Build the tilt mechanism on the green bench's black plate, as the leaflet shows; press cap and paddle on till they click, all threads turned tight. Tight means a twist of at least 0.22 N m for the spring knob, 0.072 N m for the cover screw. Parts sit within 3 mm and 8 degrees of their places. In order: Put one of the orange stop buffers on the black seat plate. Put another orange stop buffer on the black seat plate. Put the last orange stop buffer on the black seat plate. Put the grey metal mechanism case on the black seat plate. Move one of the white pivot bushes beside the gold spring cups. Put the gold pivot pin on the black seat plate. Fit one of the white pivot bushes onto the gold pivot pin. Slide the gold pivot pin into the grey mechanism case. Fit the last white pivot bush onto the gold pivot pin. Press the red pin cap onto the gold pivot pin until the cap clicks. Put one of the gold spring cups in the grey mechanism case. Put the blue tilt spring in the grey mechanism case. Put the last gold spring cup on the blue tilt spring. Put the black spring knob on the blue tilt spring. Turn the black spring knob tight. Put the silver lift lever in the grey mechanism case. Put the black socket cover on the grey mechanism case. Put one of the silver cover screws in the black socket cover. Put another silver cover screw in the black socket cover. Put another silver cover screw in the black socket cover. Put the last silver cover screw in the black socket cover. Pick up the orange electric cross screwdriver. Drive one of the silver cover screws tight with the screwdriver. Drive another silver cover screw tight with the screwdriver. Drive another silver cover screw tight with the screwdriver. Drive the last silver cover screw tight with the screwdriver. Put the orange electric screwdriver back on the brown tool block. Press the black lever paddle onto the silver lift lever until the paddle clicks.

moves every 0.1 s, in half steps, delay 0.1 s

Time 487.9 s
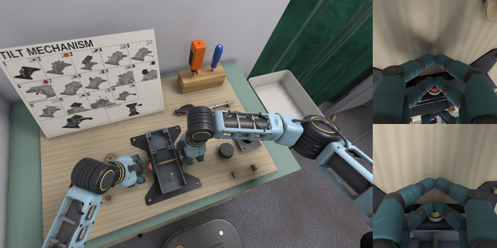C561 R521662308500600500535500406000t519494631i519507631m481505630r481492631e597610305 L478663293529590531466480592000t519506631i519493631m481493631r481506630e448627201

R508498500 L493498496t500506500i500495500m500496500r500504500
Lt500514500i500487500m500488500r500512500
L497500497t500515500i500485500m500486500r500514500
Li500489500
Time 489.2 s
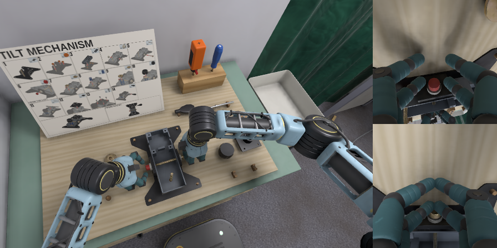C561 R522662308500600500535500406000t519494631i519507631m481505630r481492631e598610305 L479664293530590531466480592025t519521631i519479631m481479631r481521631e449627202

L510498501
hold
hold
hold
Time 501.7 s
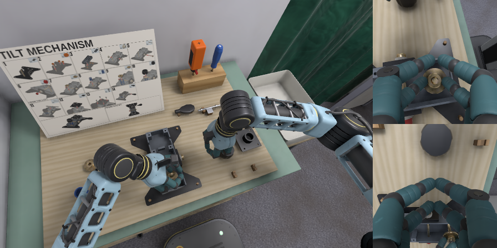C561 R538645309500600500535500406000t519494630i519507630m481505630r481492631e613605309 L508652287561578510517499402002t519511629i519493628m481482631r481518631e452630211

L501538499
hold
Lt500503500i500497501m500507497r500493497
Lt500508502i500490503m500501499r500499499
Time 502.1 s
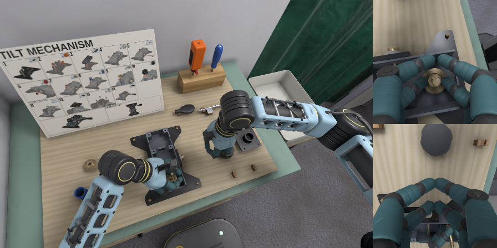C561 R538645309500600500535500406000t519494630i519507631m481505630r481492631e613605309 L508659287561578510517499402002t519511629i519492628m481482631r481518631e453631210

Lt500511502i500486503m500496500r500504500
Li500488502m500495500r500505500
hold
Lm500498500
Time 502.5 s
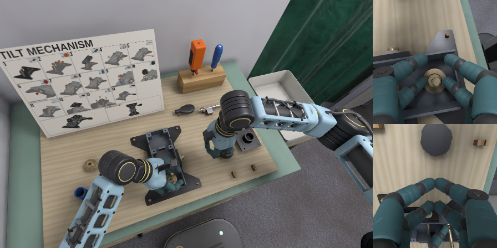C561 R538645309500600500535500406000t519494630i519507631m481505630r481492631e613605309 L508659287561578510518499402025t519522631i519480631m481478631r481521631e453631210

Li500497500r500501500
L501500499
Li500498501
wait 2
L501474499
L501448499
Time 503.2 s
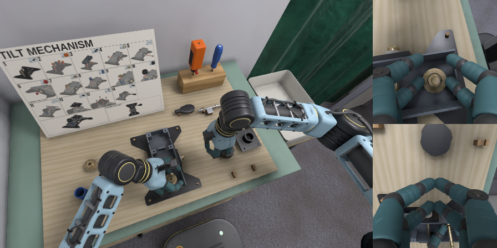C561 R538645309500600500535500406000t519494630i519507631m481505630r481492631e613605309 L508658287561578510518499402029t519522631i519477631m481477631r481523631e452631210

L503426500
L503420497i500501500
L503418497
L494422497t500507500i500494499m500494500r500506500
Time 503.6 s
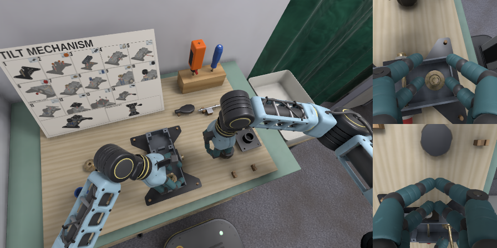C561 R538645309500600500535500406000t519494630i519507631m481505630r481492631e613605309 L508646287561578511518500402029t519522631i519477631m481477631r481523631e451628214

L466446491500500503500
L431474484500500506500i500495500
L395502477499500507500
L374518473499500507500
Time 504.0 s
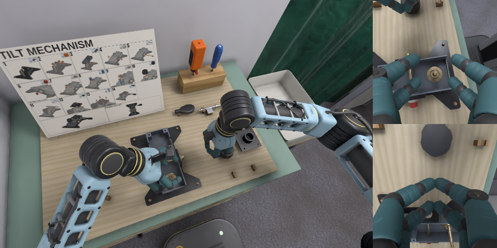C561 R538645309500600500535500406000t519494630i519507631m481505630r481492631e613605309 L500638286559580511518500402041t519529631i519472631m481472631r481528631e447623211

L364524472499500510500
Rm500496498 L360526470499500510500
L360528470497500511500
L359528472497500511500
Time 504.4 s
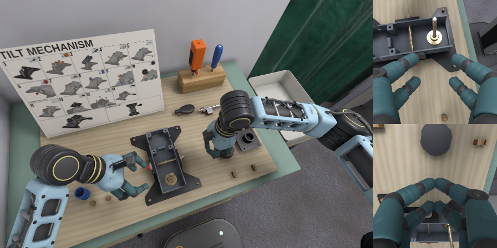C561 R538645309500600500535500406000t519494630i519507631m481505630r481492631e613605309 L476642281556582510518500402042t519529631i519471631m481471631r481529631e442617201

Rm500496499 L363528470497500511500
L370526472499500510500
L391522476499500510500
Ri500497498 L417516482500500508500
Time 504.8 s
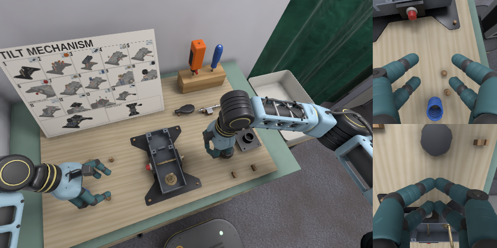C561 R538645309500600500535500406000t519494630i519507631m481505631r481492631e613605309 L452647276552585509518500402042t519529631i519471631m481471631r481529631e441612197

L452510489
L479504493499500504500
hold
Ri500497499
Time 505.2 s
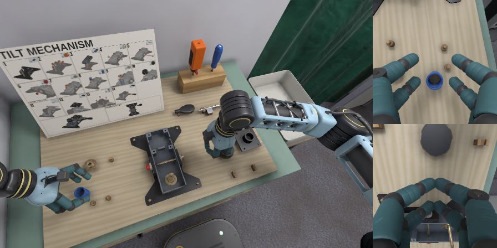C561 R538645309500600500535500406000t519494630i519507630m481505631r481492631e613605309 L443649274550586509518500402042t519529631i519471631m481471631r481529631e440611197

hold
L501502499
L501518499
L503536500501500501500
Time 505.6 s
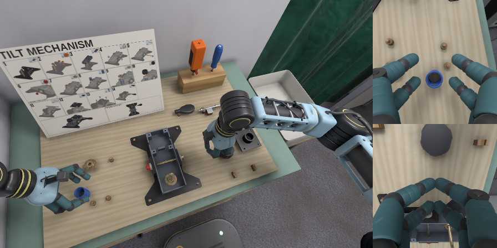C561 R538645309500600500535500406000t519494630i519507630m481505631r481492631e613605309 L443650274549587509518500402042t519529631i519471631m481471631r481529631e440612197

L503544500
L503540500
L501526499
hold
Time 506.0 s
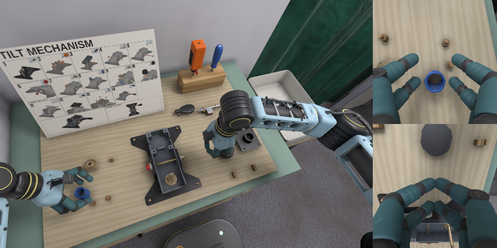C561 R538645309500600500535500406000t519494630i519507630m481505631r481492631e613605309 L443657274549587509518500402042t519529631i519471631m481471631r481529631e441614197

hold
Rm500497498
Lt500495500i500505500m500505500r500495500
hold
Lt500495500i500505500m500505500r500495500
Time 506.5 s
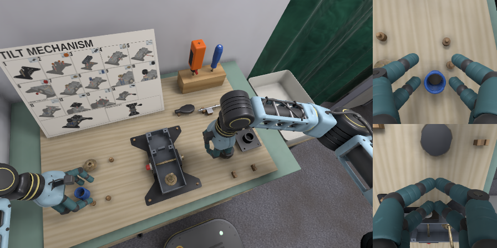C561 R538645309500600500535500406000t519494630i519507630m481505630r481492631e613605309 L443657274549587509518500402037t519527631i519473631m481473631r481527631e441614197

Ri500496499 Lt500495500i500505500m500505500r500495500
Lt500496500i500504500m500504500r500496500
Li500505499m500505499r500495499
Lt500498499i500506498m500506498r500494498
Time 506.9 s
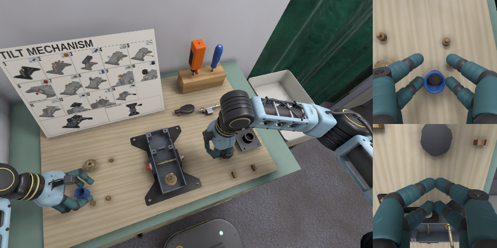C561 R538645309500600500535500406000t519494630i519507630m481505630r481492631e613605309 L443657274549587509518500402026t519521631i519479631m481477631r481523631e441614197

Lt500496499i500507498m500508498r500491498
L503494497t500497499r500492498
L503476497
L503460497t500502501i500495502m500502500r500498500
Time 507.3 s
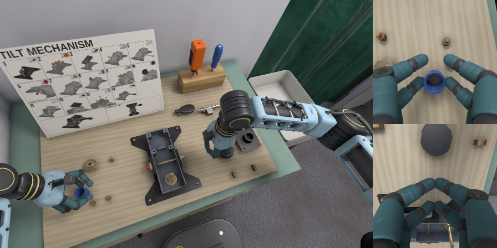C561 R538645309500600500535500406000t519494630i519507631m481505630r481492631e613605309 L443657274549587509518500402017t519518630i519485629m481478631r481522631e441613197

L503464500m500503500
Lr500497500
L503492500m500504500
Li500499500r500496499
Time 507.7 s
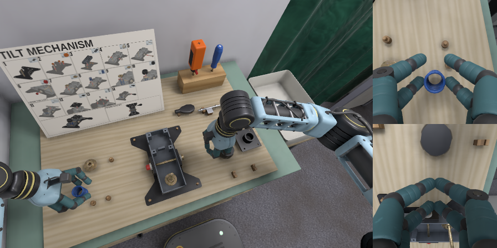C561 R538645309500600500535500406000t519494630i519507631m481505630r481492631e613605309 L443652274549587509518500402023t519520631i519481631m481478632r481523632e441612197

Lm500505499r500495499
L503498497
Lm500506499r500494499
L517492500
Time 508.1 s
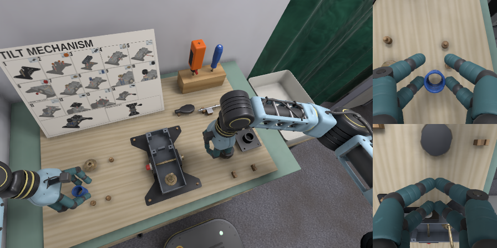C561 R538645309500600500535500406000t519494630i519507631m481505630r481492631e613605309 L443652274549587509518500402024t519520631i519480631m481478632r481522632e441612197

L542482506m500506498
L575468513m500507498r500493498
Ri500497498 L605456517
L623448521m500507498
